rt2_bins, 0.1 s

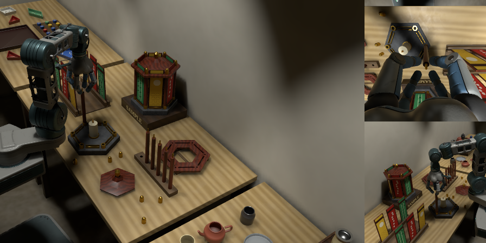R 454 84 243, 0 0 -100, 80 60 0, 31, tips 0 -25 157, 25 0 158, 0 25 158, -26 0 158. Base. Camera -358 -1305 1269, 58 55 -60, 72 -69 8

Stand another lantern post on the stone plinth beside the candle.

0 130 117 135 128 128 128 205 128 128 128 128 128 128 128 128 128 128 128 128 128 128 128
